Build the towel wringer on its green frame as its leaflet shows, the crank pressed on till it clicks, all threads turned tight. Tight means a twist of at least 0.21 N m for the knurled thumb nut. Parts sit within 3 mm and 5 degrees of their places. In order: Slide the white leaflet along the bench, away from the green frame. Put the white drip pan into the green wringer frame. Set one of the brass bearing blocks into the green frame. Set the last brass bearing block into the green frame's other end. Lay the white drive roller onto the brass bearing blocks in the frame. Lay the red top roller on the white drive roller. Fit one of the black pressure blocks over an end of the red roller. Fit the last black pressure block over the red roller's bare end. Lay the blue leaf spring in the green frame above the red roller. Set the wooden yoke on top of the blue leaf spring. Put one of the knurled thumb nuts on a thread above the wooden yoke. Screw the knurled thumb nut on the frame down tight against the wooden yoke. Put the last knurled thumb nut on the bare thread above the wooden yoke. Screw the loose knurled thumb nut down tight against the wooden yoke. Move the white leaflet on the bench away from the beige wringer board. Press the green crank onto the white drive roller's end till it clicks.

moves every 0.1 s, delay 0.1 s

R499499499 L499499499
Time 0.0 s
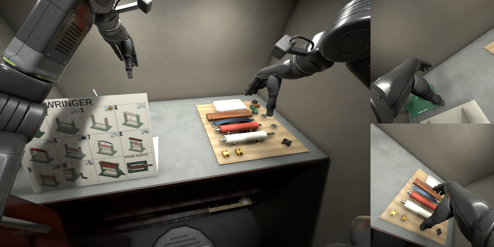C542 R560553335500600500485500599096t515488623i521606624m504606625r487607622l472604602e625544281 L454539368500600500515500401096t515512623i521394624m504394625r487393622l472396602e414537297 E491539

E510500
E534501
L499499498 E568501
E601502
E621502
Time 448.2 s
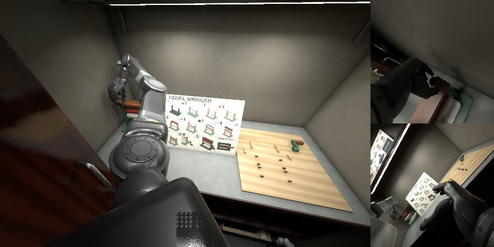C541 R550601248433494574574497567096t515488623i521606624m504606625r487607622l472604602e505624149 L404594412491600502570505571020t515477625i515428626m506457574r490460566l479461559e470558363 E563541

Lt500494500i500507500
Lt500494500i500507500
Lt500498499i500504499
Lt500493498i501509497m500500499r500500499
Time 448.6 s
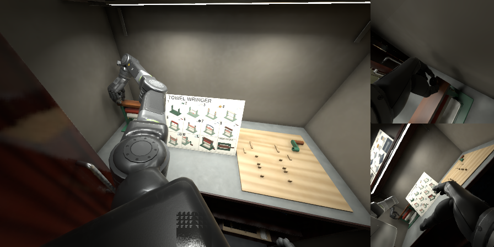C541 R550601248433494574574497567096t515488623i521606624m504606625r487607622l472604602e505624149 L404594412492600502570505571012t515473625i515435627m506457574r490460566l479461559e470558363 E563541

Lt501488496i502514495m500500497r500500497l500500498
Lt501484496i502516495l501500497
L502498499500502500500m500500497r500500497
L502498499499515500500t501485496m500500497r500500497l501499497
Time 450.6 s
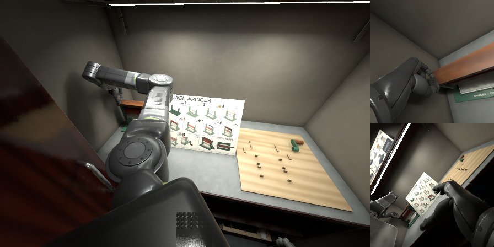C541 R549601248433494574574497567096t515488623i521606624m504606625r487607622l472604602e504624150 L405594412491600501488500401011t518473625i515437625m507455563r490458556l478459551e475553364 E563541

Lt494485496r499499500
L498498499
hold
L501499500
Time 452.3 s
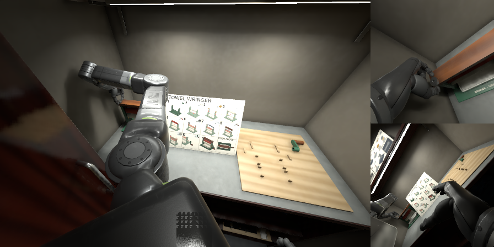C541 R550601248433494574574497567096t515488623i521606624m504606625r487607622l472604602e505625150 L405594412492600502483500401020t516479625i515429626m507458567r490458559l478460552e474553363 E563541

L502499499500497500500m500499506r500502506l501501506
L500498499502480500500m500499504
L499498499503461500500r500499503l500500503
L500498499504450499500m500499502r500500502l500500502
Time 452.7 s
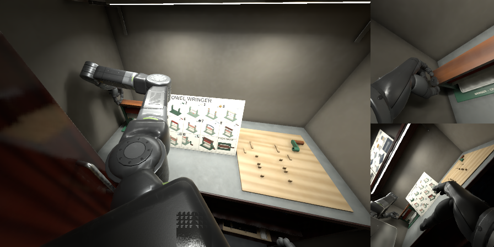C541 R550601248433494574574497567096t515488623i521606624m504606625r487607622l472604602e505625150 L405594412492600502508502400020t515478625i515429626m507457573r490460565l478461558e481554364 E563541

L502498499504447500500
L501498499504448500500
L501499500504449500500
L500499500504451500500e521506496
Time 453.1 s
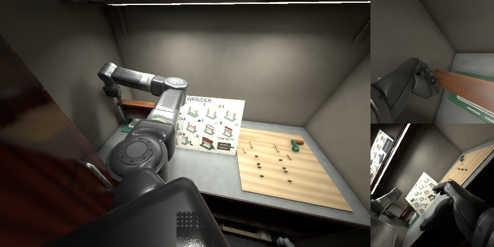C541 R549601248433494574574497567096t515488623i521606624m504606625r487607622l472604602e505625150 L404594411493600501571506429021t515478625i515429626m507456574r490460566l478461559e494557362 E563541

L501498500504452500500
L502497500504452500500
L502497501504452500500t503499500
L502498503504451500500t506498500
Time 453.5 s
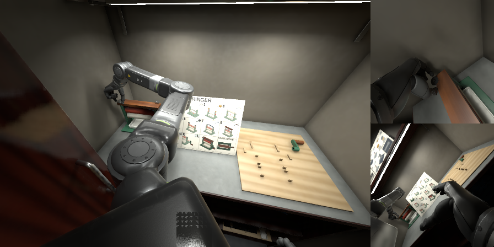C541 R549600248433494574574497567096t515488623i521606624m504606625r487607622l472604602e505625150 L404594411493600502599507487021t508478624i515429626m507456574r490460566l478461559e496562362 E563541

L503498504504449500500t509499500
L501498500503450500500t502499500
L500498498503453500500e451482503
L500498498504458499500t499500500
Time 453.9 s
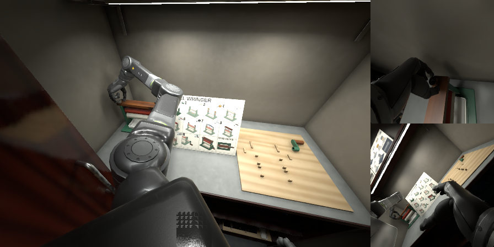C541 R549600248433494574574497567096t515488623i521606624m504606625r487607622l472604602e505624149 L404594412491600502586507551019t516477625i515429626m507456574r490460566l478461559e481561363 E563541

L501498498503472499500
L501498497501487499500
hold
hold
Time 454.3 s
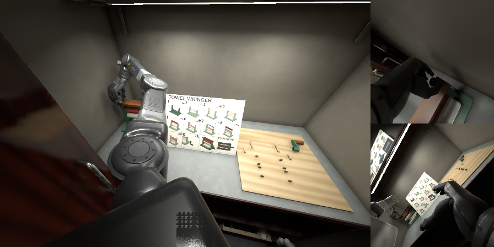C541 R550600248433494574574497567096t515488623i521606624m504606625r487607622l472604602e505625150 L404593411491600502570505572019t515477625i515429626m507456574r490460566l478461559e471556363 E563541

hold
hold
Lt500498500i500502500
Lt500494500i500506500
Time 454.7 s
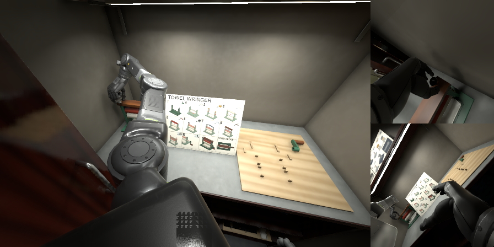C541 R549600248433494574574497567096t515488623i521606624m504606625r487607622l472604602e505624149 L404594411492600502570504571019t515477625i515429626m507456574r490460566l478461559e471556363 E563541

L502499499
Lt500498500i500506500
Lt499500500i500506500
Lt500496499i500504499
Lt500490497i501508497m500500498r500500498l501500499
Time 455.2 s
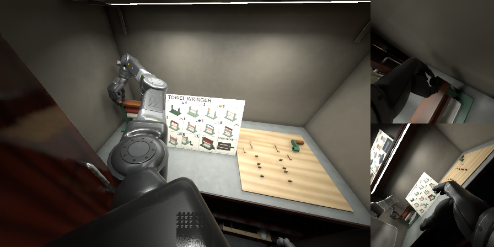C541 R549600248433494574574497567096t515488623i521606624m504606625r487607622l472604602e505625149 L404594411492600502570504571014t515474625i515435626m507456574r490460566l478461559e471556363 E563541

Lt501484496i502512496m500500497r500500497l501500497
L502499499500501501500t501483496i502513496
L502498499499512501500m500500497r500500497
L502498499498527501500m500500497r500500497l501499498
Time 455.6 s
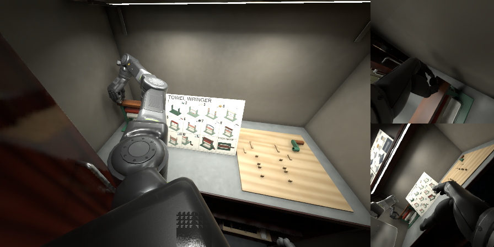C541 R550600248433494574574497567096t515488623i521606624m504606625r487607622l472604602e505624149 L404594412492600502573505568011t516472624i515436625m507456571r490460563l479461556e473557363 E563541

L502498499497538501500t500485496i502514496m500500497l501499498
L502499499496546501500t500486496m500500497r500500497l500499498e546510498
L501499498495551501500
L501498498495551502500m500500497r500499497l500500498
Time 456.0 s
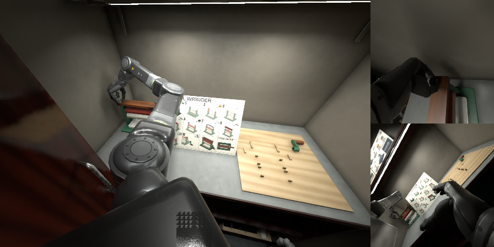C541 R549601248433494574574497567096t515488623i521606624m504606625r487607622l472604602e505624149 L404594412493600502599506514011t516472625i515436625m507456567r490460560l479459554e491561362 E563541

L501498498496548502500
L500499498497547502500t498486496m500500497r500499498l500499498
L500499498497546502500e503478500
L499499498497544502500e490494502
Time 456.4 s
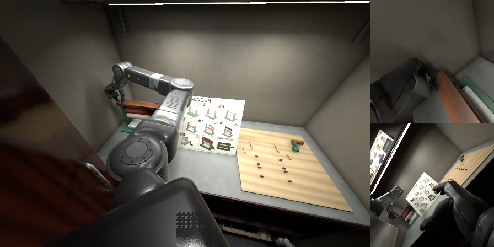C541 R549601248433494574574497567096t515488623i521606624m504606625r487607622l472604602e504624149 L405594412492600502587507452011t517472624i515435625m507456564r490459557l478459552e498554362 E563541

Re500500501 L499499498497541502500m500499498r500499499l500500499
L499498498497539501500e479499503
L499498498497537501500
L499499499497537501500t497486496r499499499
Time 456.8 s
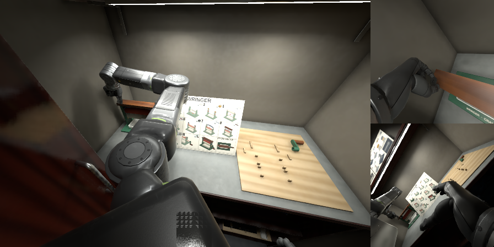C541 R549600248433494574574497567096t515488623i521606624m504606625r487607622l472604602e504624149 L405594411491600501550505414012t518472624i515436625m507455562r490458556l478459551e491553363 E563541

L498498499498537500500
L498498499498537500500
L498498499497536500500
L498499499497533500500
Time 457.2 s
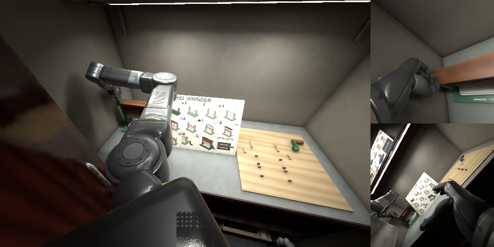C541 R549600248433494574574497567096t515488623i521606624m504606625r487607622l472604602e504624150 L405594412491600502503502400012t518472625i515436625m507455562r490457556l478459551e479552364 E563541

L498499499499522500500t495485496r500499500
L499498499500509500500
L499498499
hold
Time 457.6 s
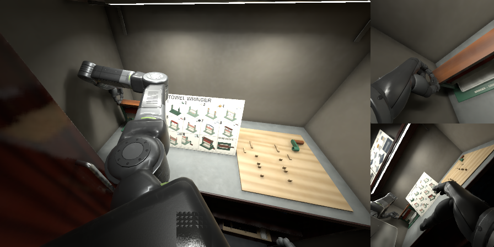C541 R549600248433494574574497567096t515488623i521606624m504606625r487607622l472604602e505625150 L405594412492600502483501401012t518472625i515436625m507455562r490457556l478459551e474551364 E563541

L501499500t494485495
hold
hold
hold
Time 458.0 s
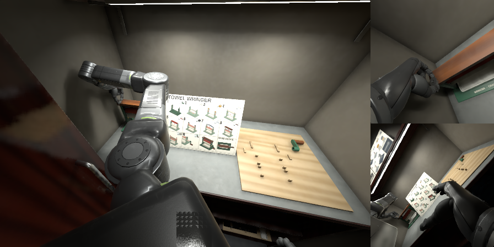C541 R549600248433494574574497567096t515488623i521606624m504606625r487607622l472604602e505625150 L405594412492600502484501401012t517473624i515436625m507455562r490457556l478459551e474551364 E563541

hold
Lt497492498i502508498
Lt500499500i500501500
Lt500501500i500499500
Lt500501500i500498500
Lt499502500i500498500
L501498499t499502500i500497500
L502498499t498504500i500495500m500501504r500501502l500501501
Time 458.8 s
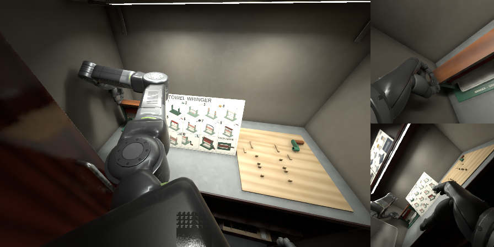C541 R549600248433494574574497567096t515488623i521606624m504606625r487607622l472604602e505625150 L405594412492600502484500401016t518475625i515433626m507455562r490457556l478459551e474551363 E563541

Lt498503500m500501506r500502506l501502505
Lt498501500r500501504l500501504
Lm499500506r500503504l501501503
L501499500501490500500m499500506r500502504l500500502
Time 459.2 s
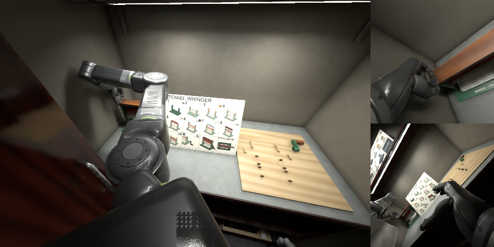C541 R550600248433494574574497567096t515488623i521606624m504606625r487607622l472604602e505625150 L405594411492600502484500401021t516478625i515429626m507456568r490458561l478460555e474551363 E563541

L500498500503469500500
L500498500504451499500l500500502
L502498499504442499500m500500501r500500502
L502499499504443499500m500500501l501500502
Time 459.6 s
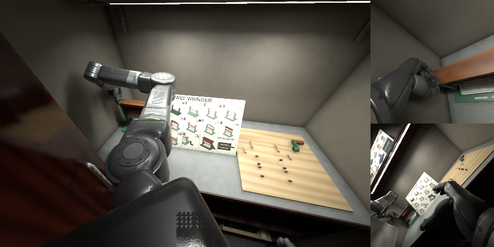C541 R550600248433494574574497567096t515488623i521606624m504606625r487607622l472604602e505625150 L405594412492600502528504404020t515478625i515428626m506456573r490461564l478461557e488553363 E563541

L502498500504447500500r500499501e533504496
L501498500504450501500r500499501
L501498500504453501500l500500501
L501498500504454500500
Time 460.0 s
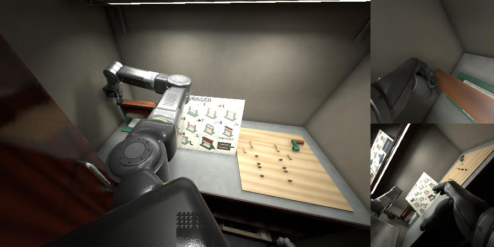C541 R549600248433494574574497567096t515488623i521606624m504606625r487607622l472604602e505625150 L404593411492600502584507447021t514478625i515428626m506456574r490460566l479460559e497556362 E563541

L502498502504454500500
L501498501503452500500
L500499500504450500500
L500498499504450499500
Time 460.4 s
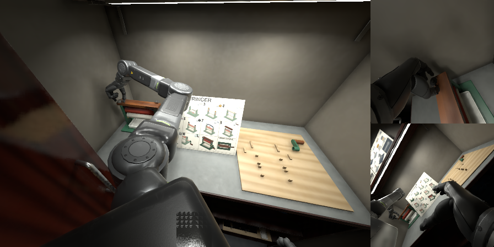C541 R549600248433494574574497567096t515488623i521606624m504606625r487607622l472604602e505625150 L404593412492600502599508508021t515478625i515428626m506456574r490460566l478461559e491562362 E563541

L501499499505451499500e449485505
L501498498502461497500
L500498499500479493500
L500499499499494491500
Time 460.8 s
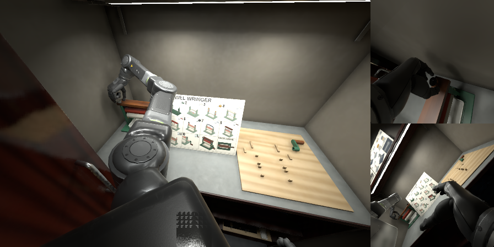C541 R549600248433494574574497567096t515488623i521606624m504606625r487607622l472604602e505624149 L404593411493600501578505562020t515478625i515428626m506456574r490460566l478461559e474557363 E563541

hold
L503499499500500497500
hold
hold
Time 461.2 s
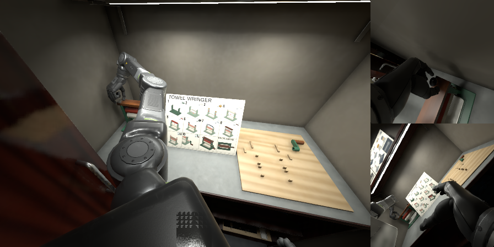C541 R550600248433494574574497567096t515488623i521606624m504606625r487607622l472604602e505625150 L404593412500600500577500564020t515478625i515428626m506456574r490460566l478461559e470555363 E563541

Lt500496500i500503500
Lt500494500i500506500
Lt500494500
Lt500494500i500506500
